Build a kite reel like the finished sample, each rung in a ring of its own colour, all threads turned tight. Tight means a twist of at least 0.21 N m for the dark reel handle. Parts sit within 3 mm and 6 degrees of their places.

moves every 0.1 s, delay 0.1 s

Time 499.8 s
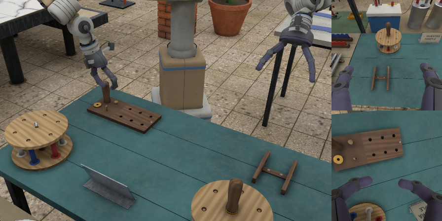C535 R451655505527596501573481434045t500467632i500528631e394571538 L590615461464562430411500546126t500574646i500426647e627594558

R478527537500480507500t500504498 L520505509500495500500
R479527536500480507500i500494498 L516504507500496500500
R479528537501480507500t500507499i500487495 L514504507500496500500
R479527537502480506500t500501500i500501500 L512503506499497500500
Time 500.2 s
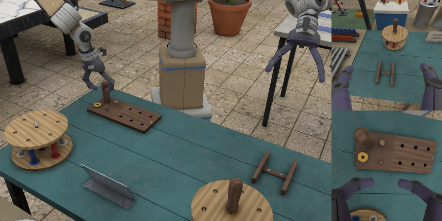C535 R441668521515598509591489459035t500472630i500523629e393572544 L597617464469562428408500540126t500574646i500426647e629595563

R480527536503480506500 L509501505499498500500
R485529528503483505500 L504500503500499500500
R490530517502487504500
R496527509502491503500
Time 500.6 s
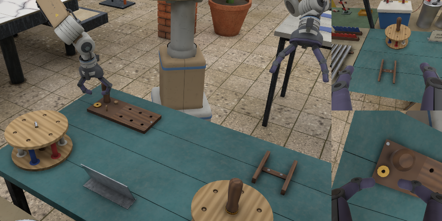C535 R434681533505599515599497483040t500471630i500528630e395577546 L600618464470562427407500538126t500574646i500426647e630595566

R499522503501496503500
R500512501501499502500
R501502501500500501500
hold
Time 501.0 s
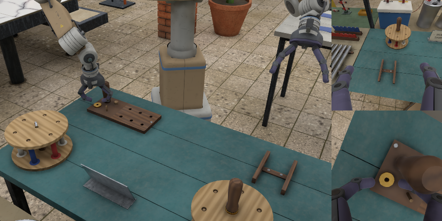C535 R434687534502598517599500487040t500471630i500528630e399581545 L600618464470562427407500538126t500574646i500426647e630595565

hold
R500499500
hold
R500500500
R499502499
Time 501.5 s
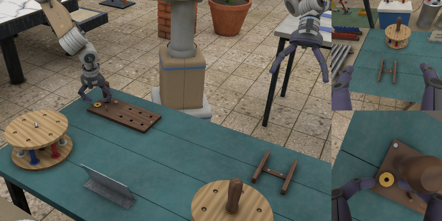C535 R434687533502599517599500487040t500471630i500528630e399582545 L600618464470562427407500538126t500574646i500426647e630595565

R499503499500499500500
R500504500
R500504501
R500504501
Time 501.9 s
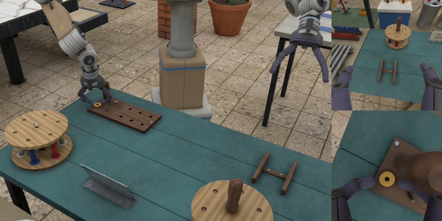C535 R434689533502598517599500488040t500471630i500528630e400583545 L600618464470562427407500538126t500574646i500426647e630595565

R500505501
R500505501
R500504501
R501503501
